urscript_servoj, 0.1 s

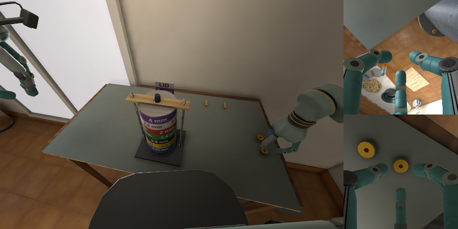R joints 112 84 -117 124 -123 102 25, 340 -427 75, 0 0 -100, -96 30 0, 44, tips 0 -30 147, 26 15 146, -26 15 146. L joints 141 57 -103 108 -110 143 -111, 357 316 372, 0 0 -100, -32 -95 0, 31, tips 0 24 147, 20 -12 147, -20 -11 147. Torso joints 323. Base. Head -3 47. Camera 104 -5 537, 68 -4 -73, -6 -100 0
servoj([1.9622, 1.4693, -2.0433, 2.1621, -2.1459, 1.7873, 0.4283]) # right
rq_move(176) # right
set_thumb([0.000, -0.030, 0.147]) # right
set_index([0.026, 0.015, 0.146]) # right
set_middle([-0.026, 0.015, 0.146]) # right
servoj([2.4661, 0.9995, -1.7943, 1.8791, -1.9223, 2.5000, -1.9426]) # left
rq_move(199) # left
set_thumb([0.000, 0.024, 0.147]) # left
set_index([0.020, -0.012, 0.147]) # left
set_middle([-0.020, -0.011, 0.147]) # left
set_torso([0.323])
set_base([0.000, 0.000, 0.0000])
set_head([-0.0561, 0.8164])

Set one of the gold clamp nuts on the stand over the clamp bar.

servoj([1.9348, 1.4645, -2.0529, 2.1618, -2.1485, 1.7466, 0.4531]) # right
set_thumb([0.000, -0.030, 0.146]) # right
set_index([0.021, -0.012, 0.147]) # left
set_middle([-0.021, -0.011, 0.147]) # left
set_base([0.000, 0.000, 0.0002])
